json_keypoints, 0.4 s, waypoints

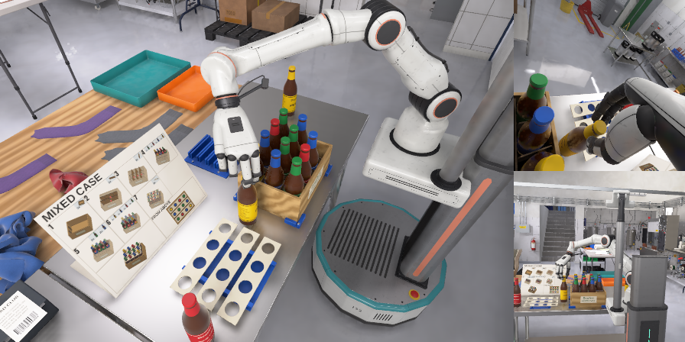R 463 504 216, 0 -1 -100, -71 71 0, 31, tips 22 42 176, 33 94 178, 9 94 177, -14 57 93, -30 55 84. Base. Camera 137 1034 859, 34 -61 -71, -88 -48 0
{"arm": {"points": [463.5, 504.6, 336.2, 481.0, 485.8, 216.3, 445.2, 521.7, 216.2], "thumb": [21.9, 41.9, 176.0], "index": [33.2, 93.9, 177.6], "middle": [9.2, 93.8, 177.3], "ring": [-14.2, 57.2, 92.9], "little": [-30.1, 55.4, 83.9]}, "base": [0.0, 0.0, 0.000]}

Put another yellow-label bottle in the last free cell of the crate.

{"arm": {"points": [463.1, 503.4, 329.2, 481.4, 484.4, 209.3, 444.4, 521.3, 209.1], "thumb": [21.2, 40.7, 176.5], "index": [33.2, 92.1, 178.4], "middle": [9.2, 92.4, 177.8], "ring": [-14.1, 57.2, 94.2], "little": [-30.0, 55.4, 84.9]}, "base": [0.0, -0.1, 0.000]}
